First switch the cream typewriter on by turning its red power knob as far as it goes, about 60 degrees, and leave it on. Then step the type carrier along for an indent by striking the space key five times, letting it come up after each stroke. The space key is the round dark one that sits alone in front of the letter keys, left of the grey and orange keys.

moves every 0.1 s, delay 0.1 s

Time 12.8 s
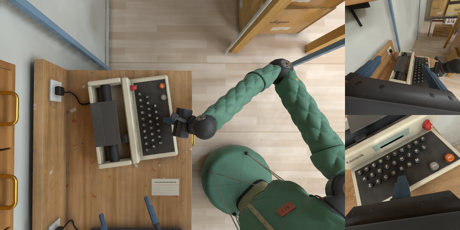C589 R491743248435575511517500599000e623757302 L467653192462541583591532526110e440715069

R501495500500499500500
R501489500
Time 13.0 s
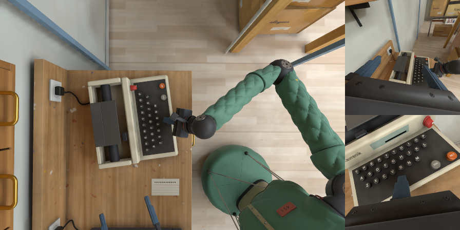C589 R491744248435575511517500599000e623757302 L467653192462541583591532526110e440715069

R501488500
hold
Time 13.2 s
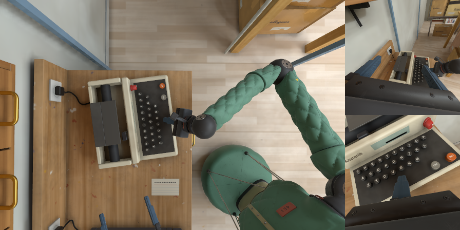C589 R491742249435575511516500599000e623756302 L467653192462541583591532526110e440715069

R502503499
R502510499
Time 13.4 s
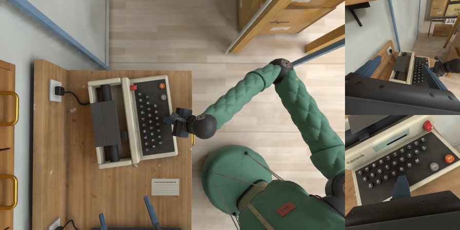C589 R491741249435575511516500599000e622756302 L467653192462541583591532526110e440715069

R501510500
hold
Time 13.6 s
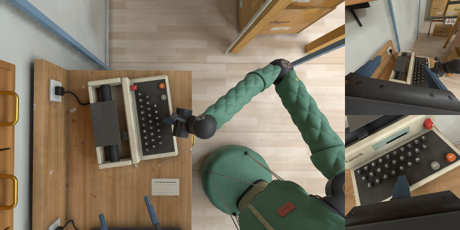C589 R491743248435575510516500599000e623757302 L467653192462541583591532526110e440715069

R501495500
R501489500
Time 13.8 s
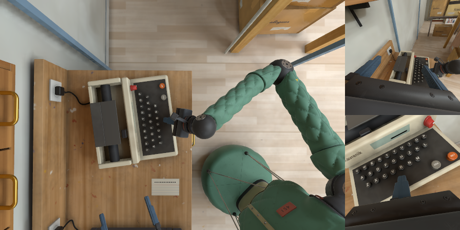C589 R491744248435575510516500599000e623757302 L467653192462541583591532526110e440715069

R501488500
R501493500
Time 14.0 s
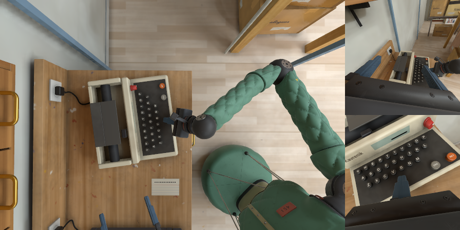C589 R491742248435575511516500599000e622756302 L467653192462541583591532526110e440715069

R502503500
R502510500
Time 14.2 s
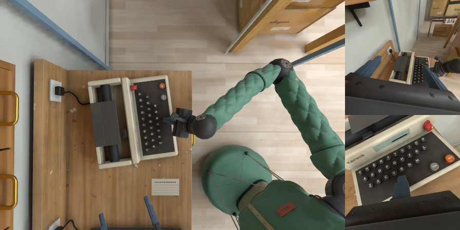C589 R491741248435575511516500599000e623756302 L467653192462541583591532526110e440715069

R501510500
hold
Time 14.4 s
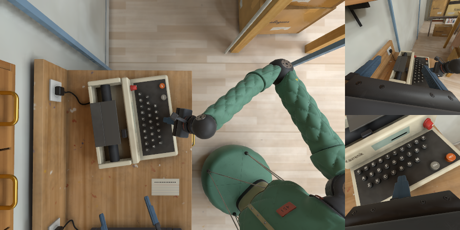C589 R492743248435575510516500599000e623757302 L467653192462541583591532526110e440715069

R501495500
R501489500
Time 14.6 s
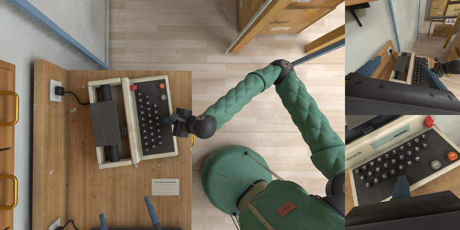C589 R491744248435575511516500599000e623757302 L467653192462541583591532526110e440715069

R501488500
R501493500
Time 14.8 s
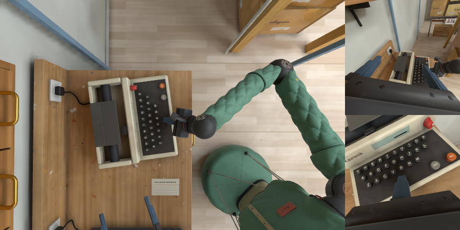C589 R491742248435575511516500599000e623757302 L467653192462541583591532526110e440715069

R502503500
R502510500
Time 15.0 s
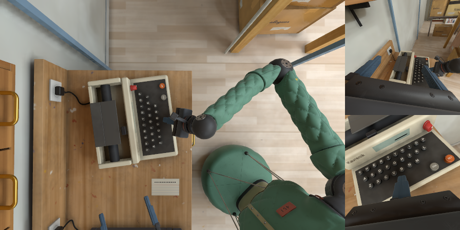C589 R491741248435575511516500599000e622756302 L467653192462541583591532526110e440715069

R501510500
hold
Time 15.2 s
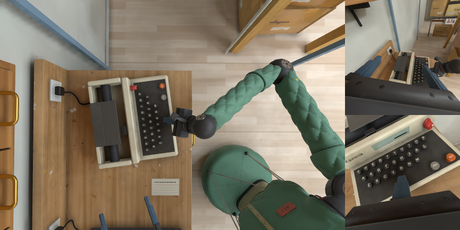C589 R492743248435575510516500599000e623757302 L467653192462541583591532526110e440715069

R501495500
R501489500
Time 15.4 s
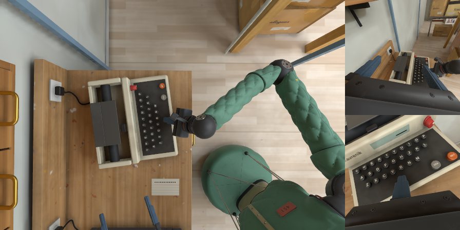C589 R491744248435575511516500599000e623757302 L467653192462541583591532526110e440715069

R501488500
hold
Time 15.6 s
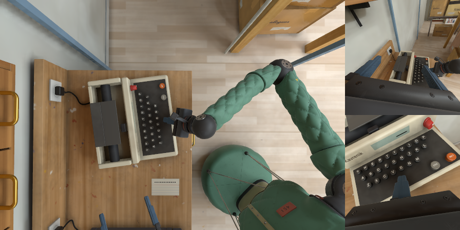C589 R491742248435575511516500599000e622756302 L467653192462541583591532526110e440715069

R502503499
R502510500
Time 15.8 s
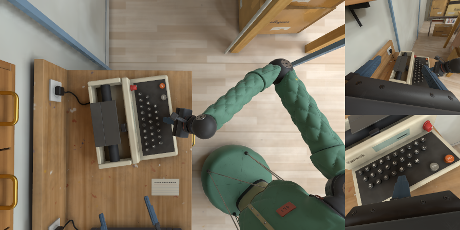C589 R491741248435575511516500599000e623756302 L467653192462541583591532526110e440715069

R501510500
R501503500
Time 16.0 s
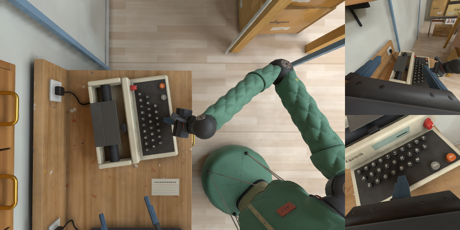C589 R492743248435575510516500599000e623757302 L467653192462541583591532526110e440715069

R501492500
R501484500
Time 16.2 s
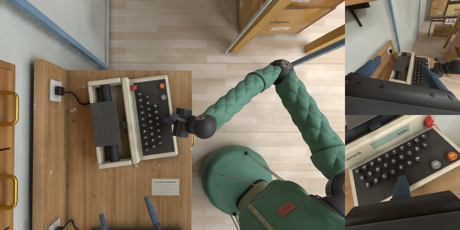C589 R491744248435575511516500599000e624758302 L467653192462541583591532526110e440715069

R501484500
hold
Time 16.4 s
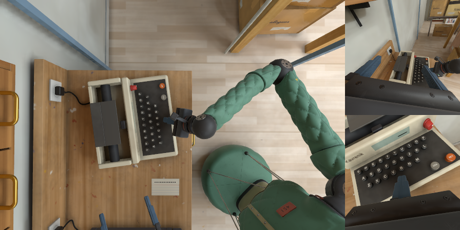C589 R491741248435575511516500599000e622756302 L467653192462541583591532526110e440715069

hold
hold
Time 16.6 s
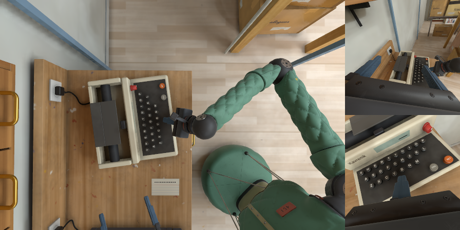C589 R491740248435575511516500599000e622755302 L467653192462541583591532526110e440715069

R503485500500500500539
R506471499500500500540
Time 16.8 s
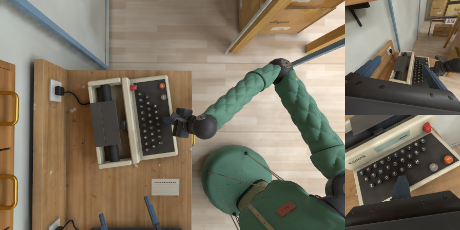C589 R491740248435575511516500599000e622755302 L467653192462541583591532526110e440715069

R513456498500500501540
R519452497500500500540
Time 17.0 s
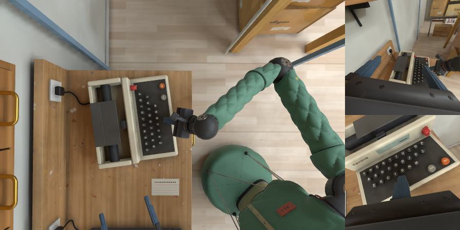C589 R492734248435575511516500599004e620753303 L467653192462541583591532526110e440715069

R522456497500500500540
R521466497500500500540
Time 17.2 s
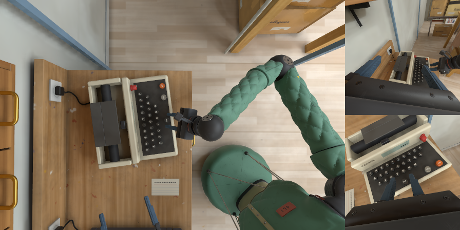C589 R497723248435575511516500599054e619745306 L467653192462541583591532526110e440715069

R517478498500500500540
R512485498500500500526
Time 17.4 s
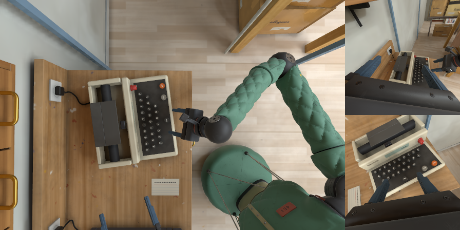C589 R501717247434575511516500599094e619743307 L467653192462541583591532526110e440715069

R507492499
hold
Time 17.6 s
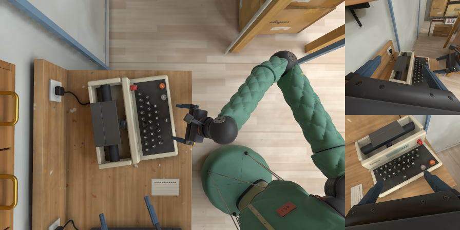C589 R503715247435575511516500599110e619742307 L467653192462541583591532526110e440715069

hold
hold
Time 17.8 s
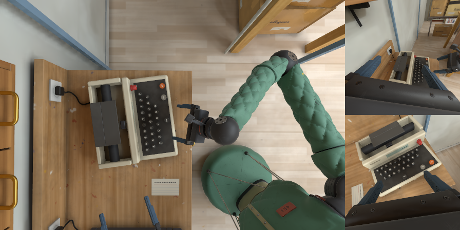C589 R503714247435575511516500599110e619742307 L467653192462541583591532526110e440715069

hold
hold
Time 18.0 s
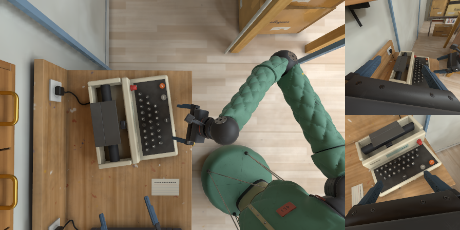C589 R503714247435575511516500599110e619742307 L467653192462541583591532526110e440715069

hold
hold
